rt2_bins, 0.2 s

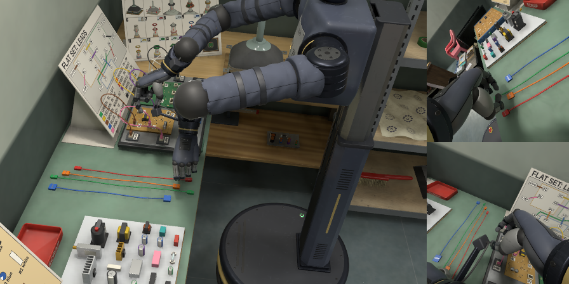R 541 78 968, 1 34 -94, 100 -2 0, 13, tips 15 27 125, 15 66 125, 6 44 74, -10 41 66, -21 39 60. L 422 193 816, -1 0 -100, -1 -100 0, 2, tips 17 -35 106, 19 -59 108, 7 -44 74, -10 -40 66, -21 -39 59. Base. Camera 308 1279 1899, 1 -76 -65, -99 -8 7

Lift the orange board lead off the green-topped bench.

0 128 128 128 128 128 128 220 128 128 128 128 128 128 128 128 128 128 128 128 128 128 128 128 128 111 128 128 128 252 128 128 128 128 128 128 128 128 128 128 128 128 128 128 128 128 128 128
